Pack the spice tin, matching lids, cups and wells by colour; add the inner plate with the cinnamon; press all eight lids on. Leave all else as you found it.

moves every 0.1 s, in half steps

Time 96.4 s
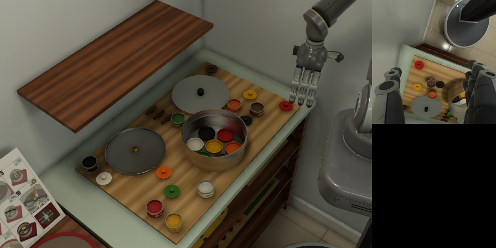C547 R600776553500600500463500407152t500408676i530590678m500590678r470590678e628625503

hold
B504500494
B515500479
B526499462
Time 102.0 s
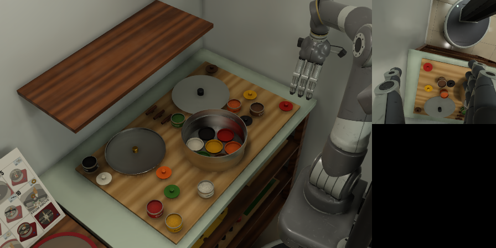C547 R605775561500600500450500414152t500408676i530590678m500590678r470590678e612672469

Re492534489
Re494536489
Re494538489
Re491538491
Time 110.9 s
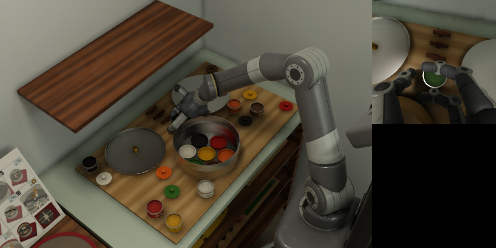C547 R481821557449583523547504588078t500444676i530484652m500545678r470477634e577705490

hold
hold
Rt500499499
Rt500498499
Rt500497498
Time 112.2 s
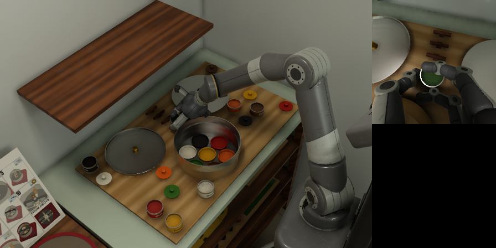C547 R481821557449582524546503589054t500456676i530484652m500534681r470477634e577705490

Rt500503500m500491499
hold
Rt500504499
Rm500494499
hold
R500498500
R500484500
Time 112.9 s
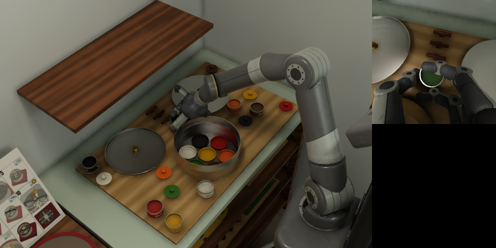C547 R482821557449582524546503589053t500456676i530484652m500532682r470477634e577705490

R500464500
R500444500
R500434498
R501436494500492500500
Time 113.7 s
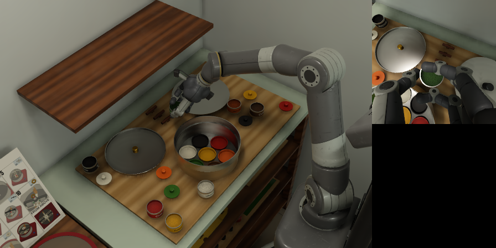C547 R483798552445583513527503596053t500456676i530484652m500532682r470477634e585699481

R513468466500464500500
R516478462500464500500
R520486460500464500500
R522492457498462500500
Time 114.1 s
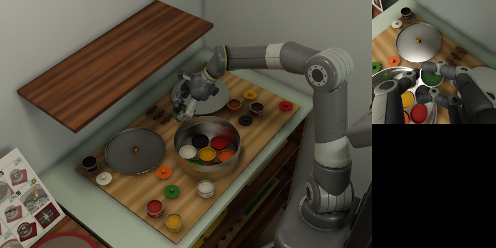C547 R486793543444583498499502600053t500456676i530484652m500532682r470477634e589698479

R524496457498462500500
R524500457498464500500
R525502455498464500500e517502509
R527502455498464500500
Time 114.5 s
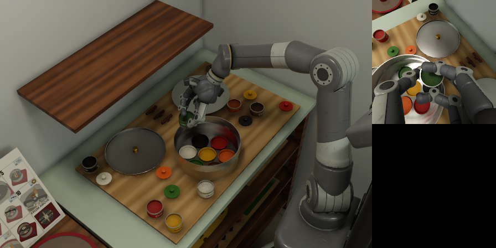C547 R491793534446583484475502597053t500456676i530484652m500532682r470477634e593698480

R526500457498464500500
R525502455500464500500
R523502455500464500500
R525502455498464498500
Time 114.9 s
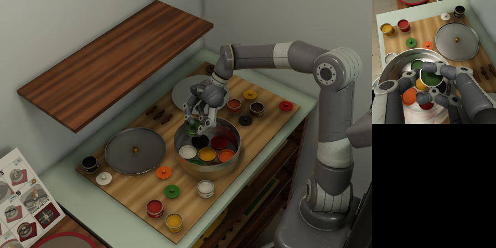C547 R498793522453582469447502585053t500456676i530484652m500532682r470477634e595698480

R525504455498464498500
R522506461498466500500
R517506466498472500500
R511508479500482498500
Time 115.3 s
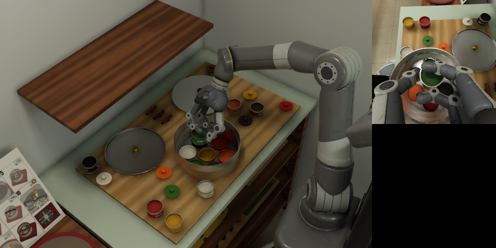C547 R502794514462583458429502570053t500456676i530484652m500532682r470477634e595698481

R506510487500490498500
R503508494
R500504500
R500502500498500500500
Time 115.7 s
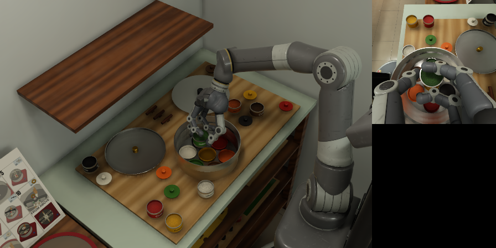C547 R503796513463583458427503568053t500456676i530484652m500532682r470477634e595698481

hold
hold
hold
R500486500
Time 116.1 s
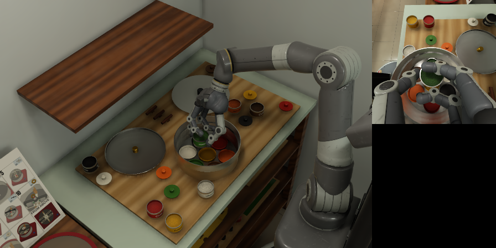C547 R503796513464582457427503568053t500456676i530484652m500532682r470477634e595699482

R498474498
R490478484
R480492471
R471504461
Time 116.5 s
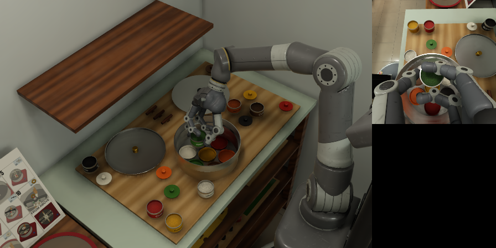C547 R500792509464583457427503568053t500456676i530484652m500532682r470477634e594697479

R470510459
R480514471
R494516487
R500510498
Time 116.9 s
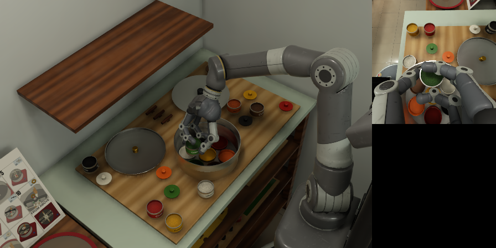C547 R496795503464583457427503568053t500456676i530484652m500532682r470477634e592697478

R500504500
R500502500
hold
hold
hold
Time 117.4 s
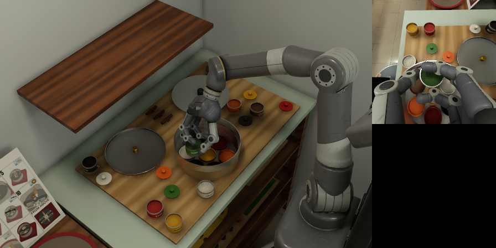C547 R496796503464583457427503568053t500456676i530484652m500532682r470477634e592697478

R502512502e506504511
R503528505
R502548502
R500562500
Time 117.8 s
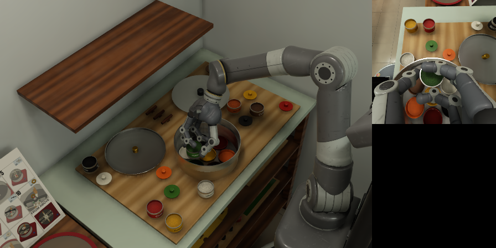C547 R497802504464582457427503568053t500456676i530484652m500532682r470477634e593699483

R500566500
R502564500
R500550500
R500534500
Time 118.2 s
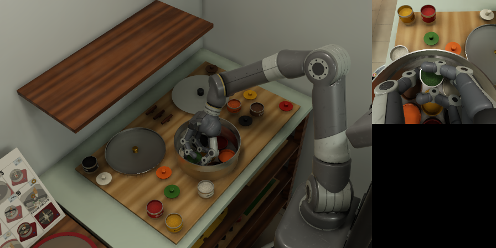C547 R496816504464582456427504568053t500456676i530484652m500532682r470477634e591703491

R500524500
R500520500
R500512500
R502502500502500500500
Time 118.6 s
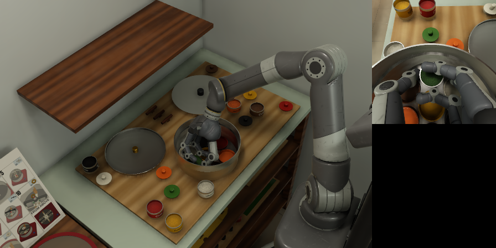C547 R496820504463582457427503568053t500456676i530484652m500532682r470477634e590705493

hold
R500500500
Rt500490500m500506500
Rt500484499m500508500
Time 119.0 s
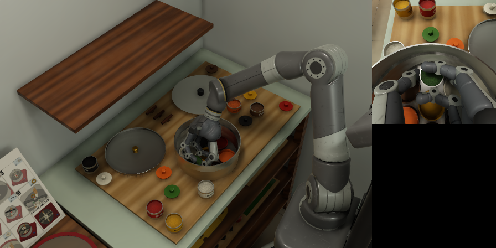C547 R496820504463583457427503568054t500455676i530484652m500533682r470477634e591705493

Rt500482500m500508500
Rt500491500m500504499
Rt500501500m500502498
Rt500506500
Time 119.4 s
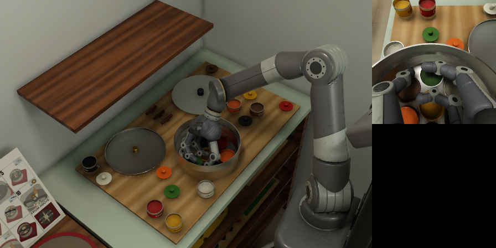C547 R496820504463583457427503568075t500441676i530484652m500539681r470477634e591705493

Rm500500498
Rt500504500m500499498
hold
hold
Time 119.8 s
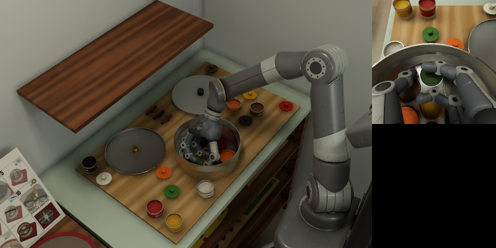C547 R496820504463583457427503568069t500447676i530484652m500538678r470477634e590705493

R498488502
R495474503500502500500
R493452505500506500500
R489434506500512500500
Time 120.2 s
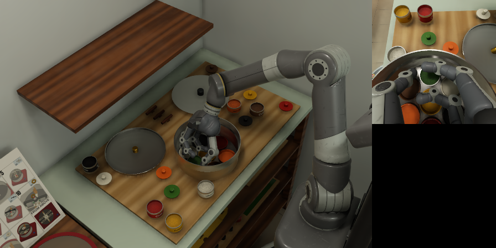C547 R496814505462583458428503570068t500447676i530484652m500538678r470477634e591702489

R479428507500524500500
R467434507498532500500
R453450505498534500500
R443466504500536502500
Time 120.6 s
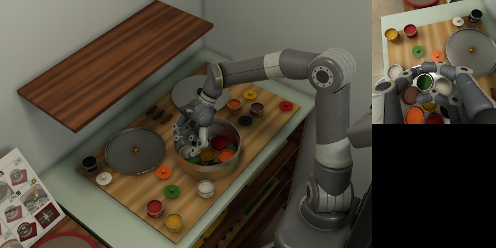C547 R486800507453583469448503586068t500447676i530484652m500539678r470477634e590697478

R433480500500536502500
R430492498500536500500
R423504499502536500500
R422510497502536502500
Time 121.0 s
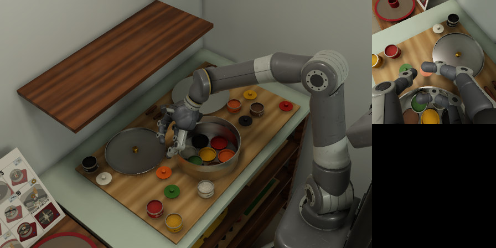C547 R472798507448583481470503595068t500447676i530484652m500539678r470477634e585697475

R420514496502538502500
R420516496502538500500e455510504
R420516494502536500500e452514507
R422516497502536502500e447516502
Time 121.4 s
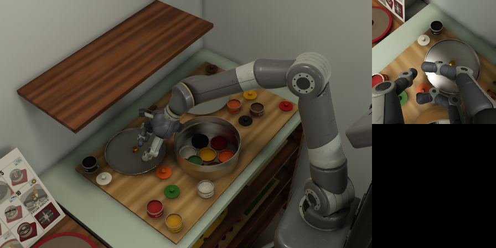C547 R454801506444583496498503600068t500447676i530484652m500539678r470477634e575699476

R422516497502534502500e442518498
R424516495502532500500e436518493
R424516495502534500500e431522486
R422518495502536500500e428526483
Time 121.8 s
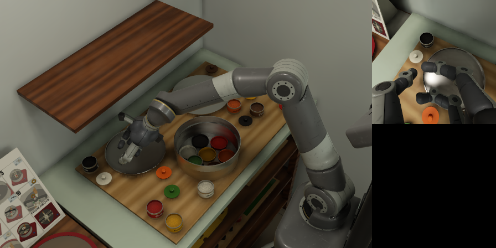C547 R437804506445583510523503597068t500447676i530484652m500539678r470477634e561704475

R422518495502534500500e423530475
R424518497502532500500
R424518497502534500500
R422520497502534500500
